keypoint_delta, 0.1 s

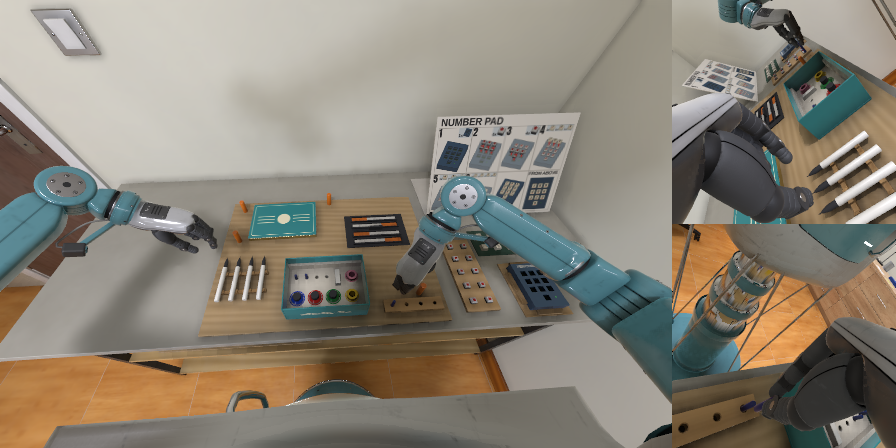R 152 481 210, 1 100 0, -73 1 -68, 0, tips 15 38 125, 16 55 126, 7 44 64. L -298 439 286, 19 98 3, -97 20 -13, 17, tips 15 -25 125, 15 -70 125, 6 -43 74. Base. Camera 1392, 0 78 62, 100 0 0

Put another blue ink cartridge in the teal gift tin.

R458479512503500503497500497t501509497i501491497m500500500 L500500500495501500504499501t500500499i500500500m500500500 B500500500
